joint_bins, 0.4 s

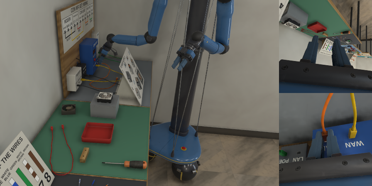R joints 72 2 85 5 -64 -13, 237 -642 86, 20 -35 -92, 87 50 0, 13. L joints -15 -22 138 0 -71 0, 425 123 298, 68 -18 -71, 26 96 0, 34. Torso joints 838. Base. Camera 1679 658 805, -76 -47 -46, -55 83 6

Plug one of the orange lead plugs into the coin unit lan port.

127 131 123 129 133 128 0 127 129 127 127 128 129 91 128 128 128 128
